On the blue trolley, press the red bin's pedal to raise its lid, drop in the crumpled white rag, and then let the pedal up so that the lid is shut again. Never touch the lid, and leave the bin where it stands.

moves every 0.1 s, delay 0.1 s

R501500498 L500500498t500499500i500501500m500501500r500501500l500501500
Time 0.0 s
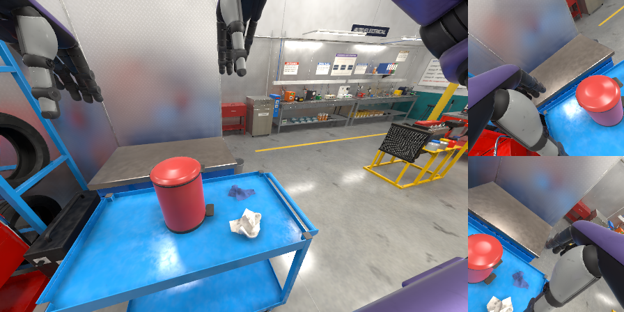C529 R498500393500600500472500596168t526481716i537682718m507683719r478684713l451681680e618478338 L393520357500600500528500404168t526519716i537318718m507317719r478316713l451319680e320495247

R503506499 L507504499500501500500t500491501i500509501m500509500r500509500l500506504
R508517502500499500500 L516512501500502500500t500487501i500515501m500512500r500512500l500508504
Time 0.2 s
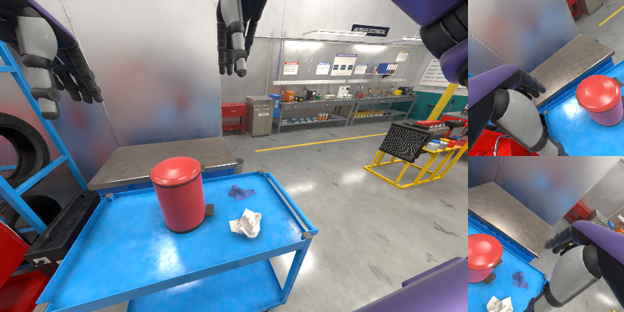C529 R498501394500600500472500596168t526481716i537682718m507683719r478684713l451681680e619478339 L394520357500600500528500404168t527515717i537322719m507320719r478320713l451322681e320496248

R514531507 L528522503500503500500t500485501i500513500m500512500r500512500
R520542511500499501500 L538529505500505500500t500487500i500511500m500512500r500512500
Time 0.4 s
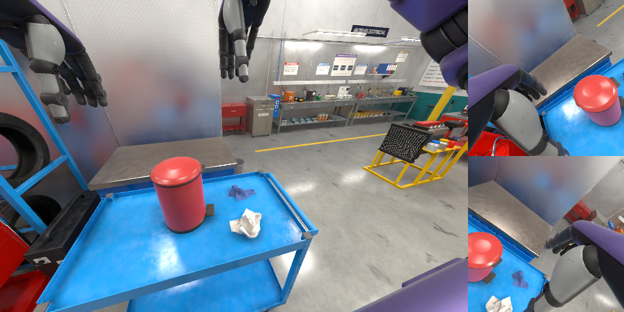C529 R501507395501600501471499596168t526481716i537682718m507683719r478684713l451681680e623482341 L400525358500600500526500403147t527504718i537333719m507329719r478329713l451327684e321497251

R523548512499498501500 L543533506500506500500t500487500i500512500m500512500r500512500l500501501e512510529
R522549511 L544535505500506500500t500487500i500512500m500512500r500512500l500501501e514509530
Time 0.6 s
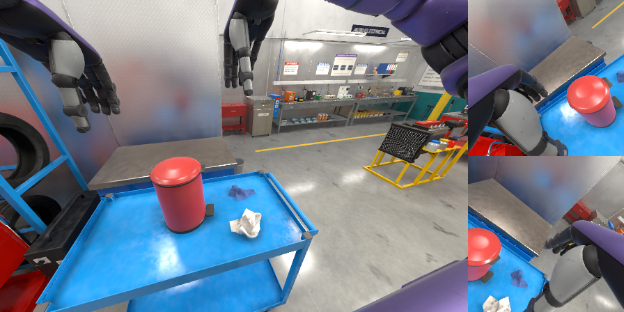C529 R505518398500600502470498595168t526481716i537682718m507683719r478684713l451681680e630489342 L408532359499600500522500402130t527496718i537341719m507338719r478337713l451328684e323498255

R521548509498498500500 L543534504500506499500t500488500i500512500m500512500r500512500l500504502e514511531
R520547508499498500500 L542534503500506499500t500496500i500505500m500511500r500511500l501509504
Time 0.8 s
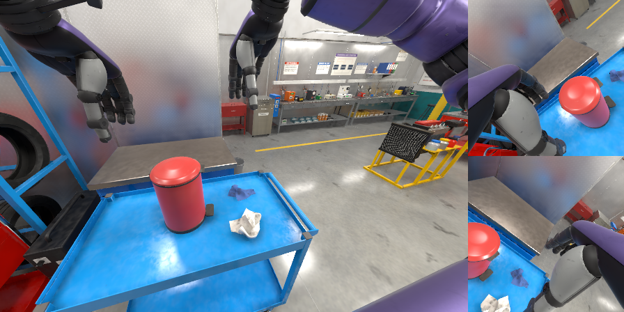C529 R510529400500600501469499595168t526481716i537682718m507683719r478684713l451681680e636495343 L418540361499600500517500402114t527487718i537349719m507346719r478345713l451329685e326498260

R521548510499498500500e518532509 L541534504501506499500t500497500i500504500m500505500r500505500l501509504
R522549511499498500500e517531507 L542535505501506498500t500501500i500501500m500499500r500503500l500510504
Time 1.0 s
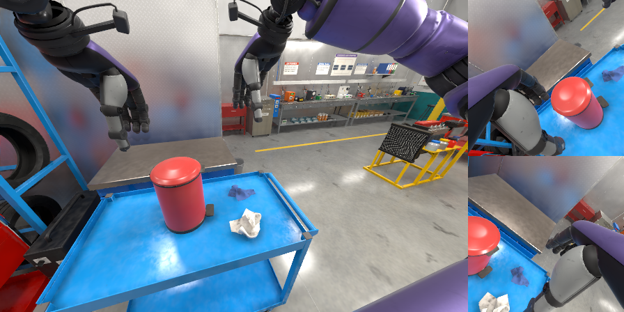C529 R514540403500600501467499594168t526481716i537682718m507683719r478684713l451681680e643502344 L426548362498600500513500401109t527486718i537351719m507351719r478351713l452336688e329500266

R522548511 L543535505500506498500t500494500i500504500m500500499l500512503
R521548510499499500500 L543534505500506498500t499498500i500501500m500503500l500501500
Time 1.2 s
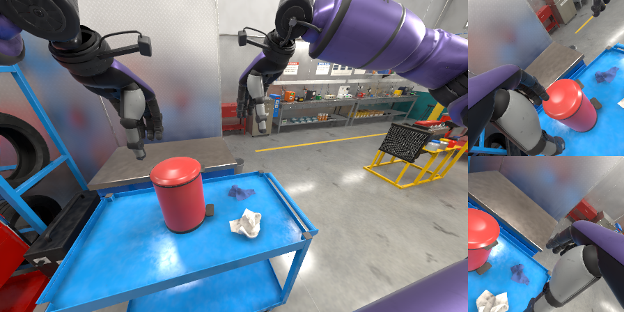C529 R519551406500600501466499594168t526481716i537682718m507683719r478684713l451681680e648508344 L435556364499600499509500400107t527485718i537353719m507350719r478351713l452344691e333502271

R521548510499498500500 L542534505501506499500t500495500i500503500m500503500l500504500e519517531
R521548510 L542535504501506499500t500501500i500499500e520517530
